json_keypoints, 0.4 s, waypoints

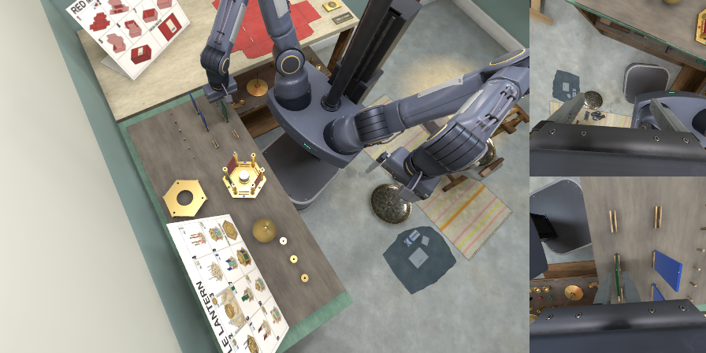R 341 -266 102, 0 0 -100, 97 -26 0, 18. L 266 341 305, 0 0 -100, 0 -100 0, 110. Base. Camera 662 223 908, -27 -20 -94, -70 71 5
{"right": {"points": [340.0, -266.5, 222.1, 322.3, -261.3, 102.0, 358.8, -271.3, 102.2]}, "left": {"points": [266.3, 340.8, 424.7, 266.1, 275.8, 304.7, 266.1, 405.8, 304.7]}, "base": [0.0, 0.0, 0.000]}

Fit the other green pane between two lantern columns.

{"right": {"points": [340.3, -266.1, 223.4, 330.6, -263.4, 103.4, 349.8, -268.9, 103.4]}, "left": {"points": [266.5, 341.1, 424.5, 266.4, 276.2, 304.4, 266.4, 406.2, 304.5]}, "base": [0.0, -0.2, 0.000]}
